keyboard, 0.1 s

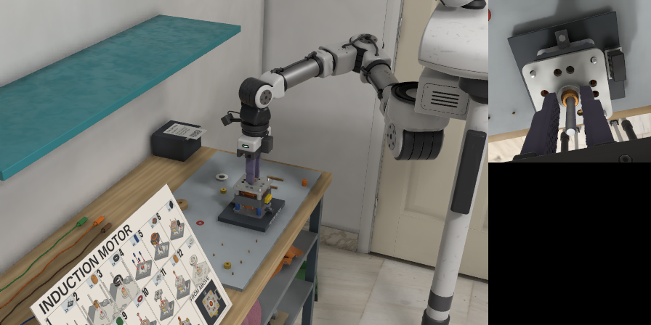R 40 789 1463, 0 100 0, 39 1 92, 22. Base. Camera 1733, 1 46 89, 100 -2 0

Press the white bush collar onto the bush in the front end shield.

> r10 z8
